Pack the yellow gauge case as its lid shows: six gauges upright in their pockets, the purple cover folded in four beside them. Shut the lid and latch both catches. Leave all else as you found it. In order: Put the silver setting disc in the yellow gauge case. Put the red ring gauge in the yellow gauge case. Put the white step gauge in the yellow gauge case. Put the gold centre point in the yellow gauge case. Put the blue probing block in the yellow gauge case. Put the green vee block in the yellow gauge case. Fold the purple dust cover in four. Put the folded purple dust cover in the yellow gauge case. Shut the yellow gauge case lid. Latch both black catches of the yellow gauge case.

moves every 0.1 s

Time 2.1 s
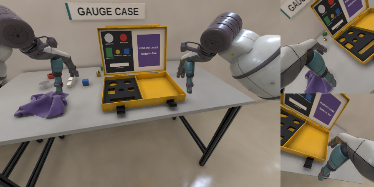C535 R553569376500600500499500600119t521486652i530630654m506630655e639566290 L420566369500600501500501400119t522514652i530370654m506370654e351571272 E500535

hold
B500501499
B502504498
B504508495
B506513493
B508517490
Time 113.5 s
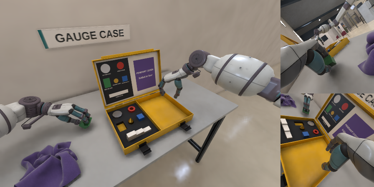C535 R544603399500600500410500543055t522520653i530596654m506596654e634560300 L423627365559580512420560497022t521464653i533422655m509421654e341571258 E500535

L499505500500501497500e503511501
L499505500499501497500e504513501
L499504501499501497500
L498505501499500497500
L499504500500500498500t504477493m500511496
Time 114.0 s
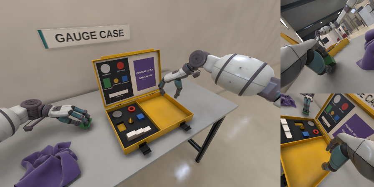C535 R544603399500600500410500543055t522520653i530596654m506596654e634560300 L423629365564576510423564497022t521464653i533422655m509421654e343576259 E500535

hold
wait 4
L500499500
hold
L501499500
hold
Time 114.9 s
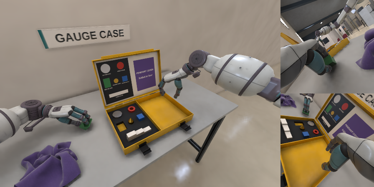C535 R544603399500600500410500543055t522520653i530596654m506596654e634560300 L423629365564576511423564498022t522464653i533422655m509421655e343576259 E500535

hold
hold
L497499500t501488497i499505499m500505498e501506498
L494498499t500499500i500501500m500501500
L493498499t500501500i500499500m500499500
L493497500e500504497
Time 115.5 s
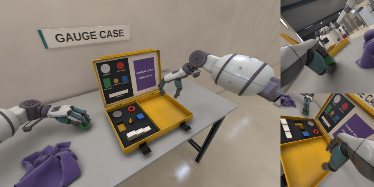C535 R544603399500600500410500543055t522520653i530596654m506596654e634560300 L421629365564576511423564498025t522466654i533421655m509421655e343577258 E500535

L495497500t500500499i500498500m500498500e501507498
L496498499i500498500e501506498
L497498500t500503500i500495500m500495500e501505499
L497497500t500506499i500491499m500491499e501505498
L497498499t500509499i500488499m499487499e500504498
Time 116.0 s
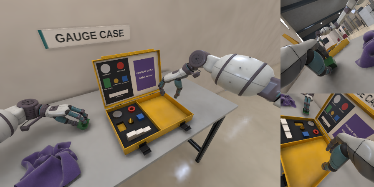C535 R544603399500600500410500543055t522520653i530596654m506596654e634560300 L419628365564576511424564498036t521471654i533415655m509415655e343580256 E500535

L497497499t500511499i500488499m500488499e500504497
L497499499t500510500i500490500m500490500e501506498
L498496500t500509501i500491501m500491501e501505498
L497487500t500509501i500491501m500491501e501506497
L497476500t500510500i500490500m500490500e501508495
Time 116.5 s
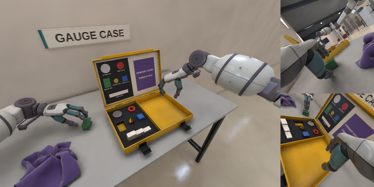C535 R544603399500600500410500543055t522520653i530596654m506596654e634560300 L418625365564576511424564498068t521486654i533398655m509398655e344583255 E500535

L496466500t500509500i500491500m500491500e499503495
L497465499499499501500
L499473499497494505500m500497500
L502485499495489508500
L505494499494486510500
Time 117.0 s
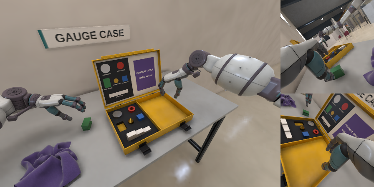C535 R544603399500600500410500543055t522520653i530596654m506596654e634560300 L417611365558580513420559489086t521495653i533389655m509389655e340578251 E500535

L506498499493485510500
L506499499493484511500
L506499500493484511500
L506499500494484511500
L505500500494485511500
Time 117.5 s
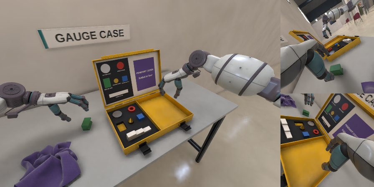C535 R543603399500600500410500543055t522520653i530596654m506596654e634560300 L419611365538591515417541461086t521495653i533389655m509389655e336568245 E500535

L505499500494485511500
L505499500494484511500
L506499500494484511500
L506500500494485511500e500490506
L505500501494484510500e501491508
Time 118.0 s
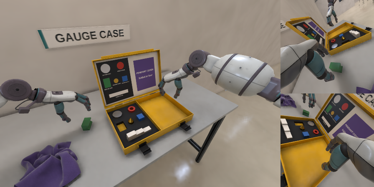C535 R544603399500600500410500543055t522520653i530596654m506596654e634560300 L420611365517598511425520436086t521495653i533389655m509389655e335562246 E500535

L505500501494483509500
L503500501495482506500
L502502501496481504500
L500502500498480503500
L501502500498480502500
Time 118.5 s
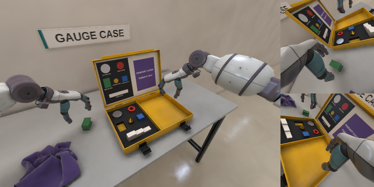C535 R544603399500600500410500543055t522520653i530596654m506596654e634560300 L421611365505600506448507415086t521495653i533389655m509389655e336561249 E500535

L500502500498481501500
L501503501498481501500
L500503501498480502500
L501503500498480502500
L500502500498480501500e505503511
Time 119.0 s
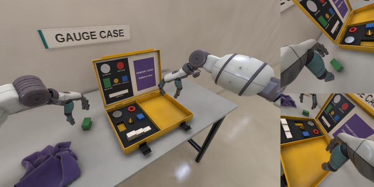C535 R543603399500600500410500543055t522520653i530596654m506596654e634560300 L421613365502600503480503402086t521495653i533389655m509389655e337563252 E500535

L501502500498481501500
L500502501498484502500
L501503500498489502500
L500501500499494501500
hold
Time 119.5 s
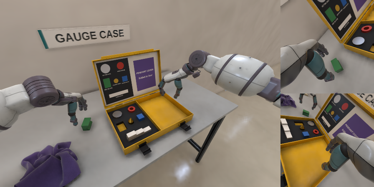C535 R543603399500600500410500543055t522520653i530596654m506596654e634560300 L421613365500600500504500400086t521495653i533389655m509389655e339565257 E500535

hold
hold
hold
L503502500499500505500t500497500i500503500m500503500
L505504500499499510500t500499500i500501500m500501500
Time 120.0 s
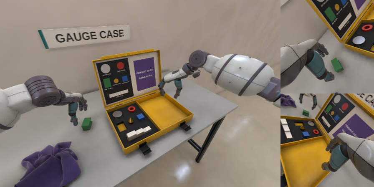C535 R544603399500600500410500543055t522520653i530596654m506596654e634560300 L422614365496600500504500400084t521494653i533391655m509390655e340565258 E500535

L508506501499499515500t501492500i500504500m500504500
L509507502499499518500t500499500i500502500m500502500
L510507502499500519500t500497500m500503500
L510507502499499520500t500489500i500506500m500507499e522507535
L510507502498499521500t500500499i501500500m500501500
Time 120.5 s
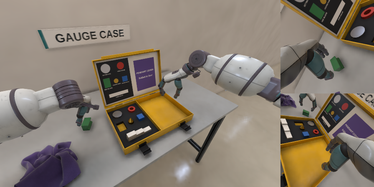C535 R544603399500600500410500543055t522520653i530596654m506596654e634560300 L425617366466594498506500400069t522486654i533396655m509396654e348570272 E500535

L510507502498499520500t500503500i500499500
L509510501499500518500
L507513501499500516500t500503500m500498500
L504518500499499511500m500499500
L502523500
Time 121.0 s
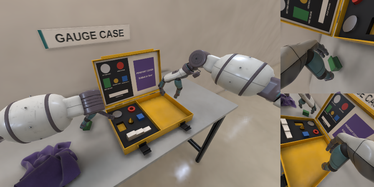C535 R543603399500600500410500543055t522520653i530596654m506596654e633560300 L427623366444583495508500400078t521491653i533393655m509393655e359574285 E500535

L500525500e503507500
L499522500
L500513500
hold
hold
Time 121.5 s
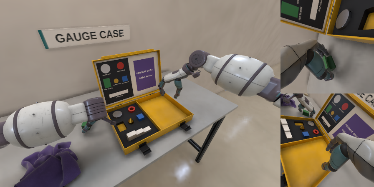C535 R543603399500600500410500543055t522520653i530596654m506596654e634560300 L427631366444583496508500400078t521491653i533393655m509393655e360577285 E500535

hold
L499500500
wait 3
L499500500
hold
hold
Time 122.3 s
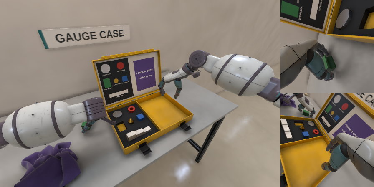C535 R543603399500600500410500543055t522520653i530596654m506596654e634560300 L427631366444583496508500400078t521491653i533393655m509393655e359577284 E500535

hold
Lt500496500i500503500m500504500
Lt500493500i500506500m500507500
Lt500490500i500509500m500510500
Lt500489500i500511500m500511500
Lt500491500i500505500m500505500
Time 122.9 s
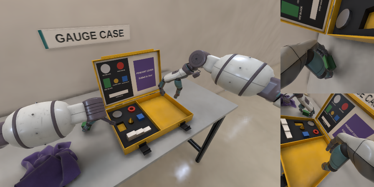C535 R544603399500600500410500543055t522520653i530596654m506596654e634560300 L427631366444583496508500400059t521482653i533402655m509403655e359577284 E500535

Lt500502500i500505500m500501500
Lt500498499i500502499m500503499
Lt501489499i500506499m500507498
Lt501479497i499508499m500510498
Lt501479497i499509499
L499498500500500498500t501478497i499511499m499511498
L497495500501500493500m499512497
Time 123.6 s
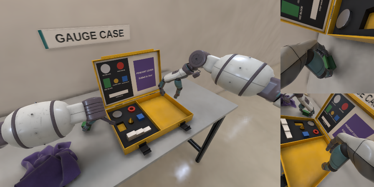C535 R543603399500600500410500543055t522520653i530596654m506596654e634560300 L427631366445584496508500400054t522480653i534405655m509405655e359577284 E500535

L495492500501500487500
L493492499501500483500i499511498
L492492499502500481500
L492493499502500480500
L491495500502500479500e476488467
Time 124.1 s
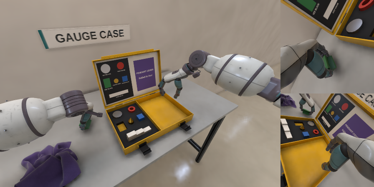C535 R544603399500600500410500543055t522520653i530596654m506596654e634560300 L425628366472596498508500400054t521481653i533406655m509406654e350574272 E500535

L491496500502500479500e476486466
L491497499502500479500
L491498499502500479500
L490499500502500479500
L491501499502500479500
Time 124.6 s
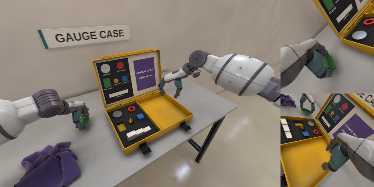C535 R544603399500600500410500543055t522520653i530596654m506596654e634560300 L421627366507600500507500400054t521481653i533406655m509406654e340569256 E500535

L491501500502500479500
L491502499501500479500
L491503500501500478500
L492504499502500478500
L491505500502499479500
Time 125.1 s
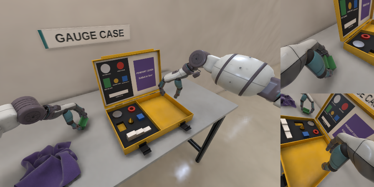C535 R544603399500600500410500543055t522520653i530596654m506596654e634560300 L419629365542591502506499400054t521481653i533406655m509406654e334565243 E500535

L492505500502499479500
L493506500502500481500
L494506500501500485500
L495504500501500490500
hold
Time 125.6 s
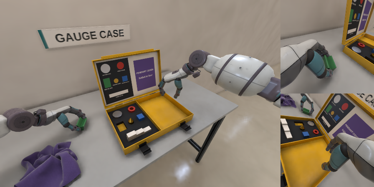C535 R544603399500600500410500543055t522520653i530596654m506596654e634560300 L417631365563578504507500400054t521481653i533406655m509406654e333564237 E500535

hold
L501499500500499499500
hold
Lt503477496
hold
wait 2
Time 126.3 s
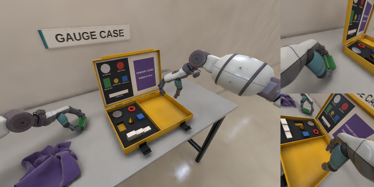C535 R544603399500600500410500543055t522520653i530596654m506596654e634560300 L417631365564577505508500400054t521481653i533406655m509406654e333564237 E500535

L501500499
hold
hold
hold
Lt501489499i500505500m500506499
Lt500501500i500501500m500501500
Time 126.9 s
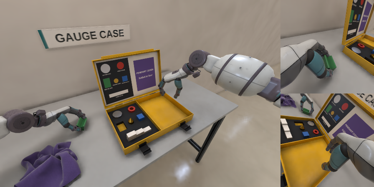C535 R543603399500600500410500543055t522520653i530596654m506596654e634560300 L417631365564577505508500400055t521481653i534405655m509405655e333564237 E500535

Li500499500m500499500
hold
Lt500499500i500499500m500499500
Lt501500500i500499500m500499500
Lt500504500i500495500m500495500
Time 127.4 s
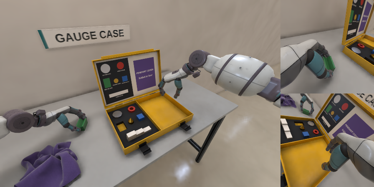C535 R543603399500600500410500543055t522520653i530596654m506596654e634560300 L417631365564577505508500400059t521483653i534404655m509403655e333564237 E500535

Lt500508500i500491500m500491500
Lt500509500i500490500m500490500
Lt500505500i500494500m500494500
hold
hold
Lt500499500
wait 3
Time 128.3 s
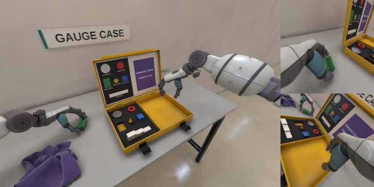C535 R543603399500600500410500543055t522520653i530596654m506596654e634560300 L417631365564577505508500400077t521491653i534394655m509393655e333564237 E500535

L501499500500500503500
L501498500499500507500
L502497500499500512500
L503496501499500516500e502496511
L503495500499500519500e503499513
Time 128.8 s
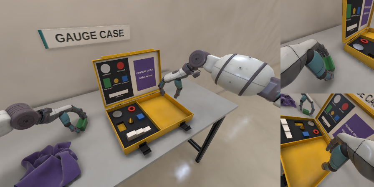C535 R544603399500600500410500543055t522520653i530596654m506596654e634560300 L417630365549587503507500400077t521491653i534394655m509393655e333563239 E500535

L502495501499500520500e504502514
L503498500498500520500
L504498501498500520500
L504501500498500520500
L504501500499500519500
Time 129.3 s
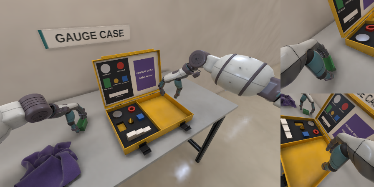C535 R543603399500600500410500543055t522520653i530596654m506596654e634560300 L417630365517598501508500400077t521491653i534394655m509393655e336566247 E500535

L503501500499500517500
L503500500499500514500
L501500500499500510500
hold
L500501499499500502500
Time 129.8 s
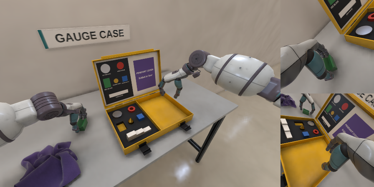C535 R543603399500600500410500543055t522520653i530596654m506596654e634560300 L417630365500600500508500400077t521491653i534394655m509393655e339569254 E500535

hold
hold
L504501500500501500500
L507502501500502500500
hold
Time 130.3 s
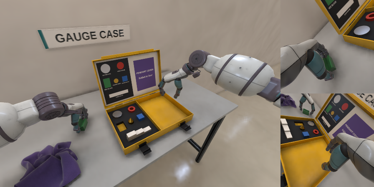C535 R543603399500600500410500543055t522520653i530596654m506596654e634560300 L419630366500600500507500400077t521491653i534394655m509393655e340570255 E500535

L502501500
hold
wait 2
Lt500497500i500503500m500504500
Lt500493500i500506500m500507500
Lt500490500i500509500m500510500
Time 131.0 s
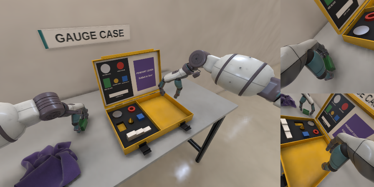C535 R543603399500600500410500543055t522520653i530596654m506596654e634560300 L419630365500600500507500400071t521488653i533397655m509397655e340570255 E500535

Lt500489500i500510500m500511500
Lt500492500i500505500m500505500
Lt500503500i500505500m500501500
Lt501495499i500503499m500504498
Lt501486498i499507499m500508498
Lt502477496i499509498m500510497
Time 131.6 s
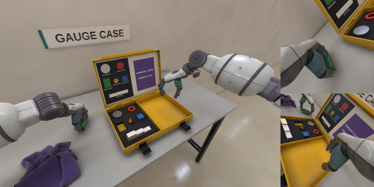C535 R544603399500600500410500543055t522520653i530596654m506596654e634560300 L419631365500600500507500400055t521481653i533405654m509405654e340570255 E500535

Lt501479497
L500492500t501478497i499511499m499512498
L500478500
L500463500e498487502
L501454500e498483504
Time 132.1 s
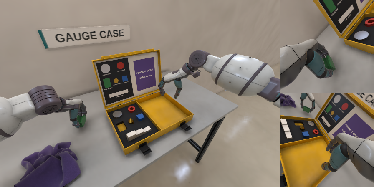C535 R544603399500600500410500543055t522520653i530596654m506596654e634560300 L419621365500600500507500400054t521481653i533406655m509406655e339567255 E500535

L507453499500498500500e501487509
L518458498500493500500e508495520
L533471497499488500500e517504534
L545488497499483500500e526513546
L553499497500481501500e534519553
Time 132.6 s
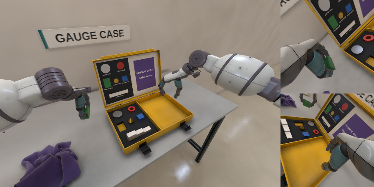C535 R544603399500600500410500543055t522520653i530596654m506596654e634559300 L433606364501600500525500403054t521481653i533406655m509406655e344566267 E500535

L556504496500480501500e542522557
L557503495500482501500e547521556
L558505494499485501500e550520553
L560506494499490501500e551515549
L560507495500495501500e548498546
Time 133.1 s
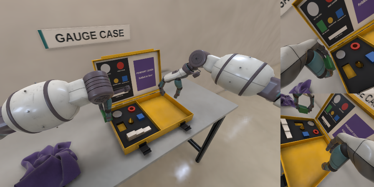C535 R543603399500600500410500543055t522520653i530596654m506596654e634560300 L462608361501600500549500413054t521481653i533406655m509406655e367576293 E500535

L553511496500498501500e536483538
L539514497e525476528
L523520497e514484516
L509523499e505497505
L502519500
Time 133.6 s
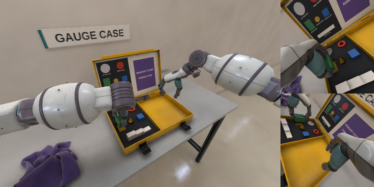C535 R543603399500600500410500543055t522520653i530596654m506596654e634560300 L476618360499600500549500413054t521481653i533406655m509406655e378569305 E500535

L499509500
hold
hold
hold
L500503500t500478496m500511497
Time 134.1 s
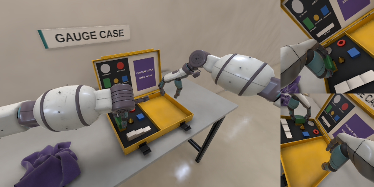C535 R543603399500600500410500543055t522520653i530596654m506596654e634560300 L476619360500600500549500413054t521481653i533406655m509406655e378570305 E500535

L500506501500501500500
L500507501
L501506501500501500500
L501506500500501500500
L500506500
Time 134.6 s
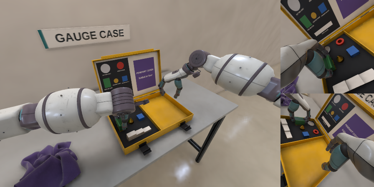C535 R543603399500600500410500543055t522520653i530596654m506596654e634560300 L476623361500600500548500412054t521481653i533406655m509406655e378572304 E500535

L500505500
L500505500
L500507500
L500509500
L500507500
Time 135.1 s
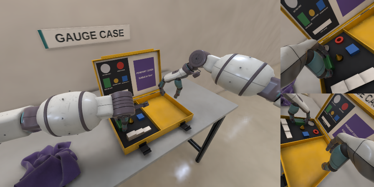C535 R544603399500600500410500543055t522520653i530596654m506596654e634560300 L476626361500600500548500412054t521481653i533406655m509406655e378574304 E500535

hold
hold
hold
R503501489500502500500 Lt500489499i500505499m500506499
R507500476500504500500 Lt501500500i500500501m500501500
R512499462500505500500 L500503499t500501500i500499500m500499500
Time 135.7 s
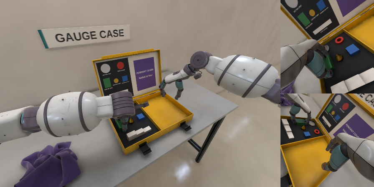C535 R545603395501600500411500545055t522520653i530596654m506596654e637560296 L476626361500600500548500412056t521482653i533406655m509406655e378574303 E500535

R515499455500506500500e533494465 Li500498500
R515500450500507500500 Lt500499500m500498500
R515500450500508500500 L500501500t500501500i500498500
R515500450499507501500 L500490500t500504500i500494500m500494500e499492502
R515500450499507501500 L500477500t500506500i500490500m500490500e499485504
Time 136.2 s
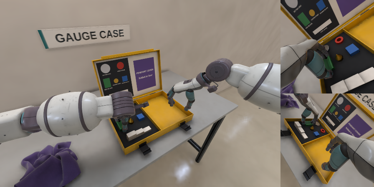C535 R552603371501600501417500556055t522520653i530596654m506596654e654557277 L476625361500600500548500412061t521484653i533403655m509403655e378574304 E500535

R515499449499507500500 L500462500t500503500i500493500m500493500e498481505
R515499449499507500500 L499458498500502500500i500498500m500498500e498481504
R515499449499507500500 L493463494500506500500e488481496
R515500450499507500500 L486473489499511500500t501499500
R514500450499507500500 L480485485499516500500
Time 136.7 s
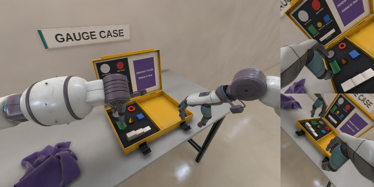C535 R560603345501600501425500566055t522520653i530596654m506596654e666553253 L474608358500600500541500409070t521487653i533397655m509397655e373564302 E500535

R513500452499507500500 L478493482500518500500
R511500460499506500500 L477498481500519500500
R509500471499504500500 L478498481500519500500
R505500485 L478498482499519499500e464489460
L478499483499518499500e464488458
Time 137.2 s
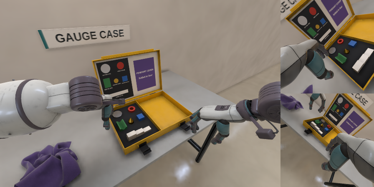C535 R565603327501600501431500573055t522520653i530596654m506596654e671548236 L463605349499600501509501400069t522487653i533397655m509397655e355560285 E500535

L477499483499518499500
L478499482499519499500
L478498481500519499500
L478498481500519499500
L477499481499519499500
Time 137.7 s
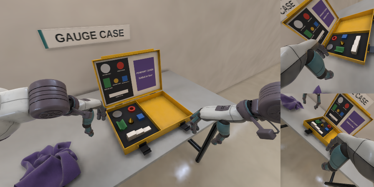C535 R565603327500600500431500572055t522520653i530596654m506596654e671548236 L452604340499600501476501403069t522487653i533397655m509397655e341555263 E500535

L478499482499519499500
L478499482499518499500
L478498482499518499500
L478498481499519499500
L479498482499518499500
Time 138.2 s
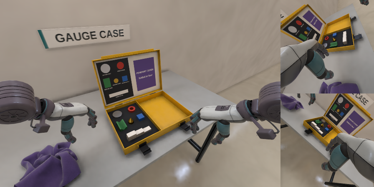C535 R565603327500600500431500572055t522520653i530596654m506596654e671548236 L441603331499600501446500416069t522487653i533397655m509397655e332550241 E500535

L482499485499515499500
L486499490499511500500
L492500495499506500500
hold
hold
